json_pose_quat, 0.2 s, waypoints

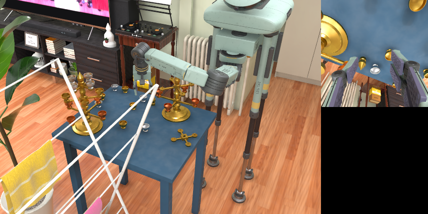R 532 -354 175, -23 -12 -97, 51 -86 -1, 57. Base. Camera 1770 406 1044, -73 -39 -56, -47 88 0
{"arm": {"position": [0.532, -0.354, 0.175], "rotation": [0.030, 0.956, 0.261, -0.127], "gripper": 0.057}, "base": [0.000, 0.000, 0.000]}

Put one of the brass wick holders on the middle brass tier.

{"arm": {"position": [0.510, -0.397, 0.129], "rotation": [0.021, 0.962, 0.262, -0.067]}}
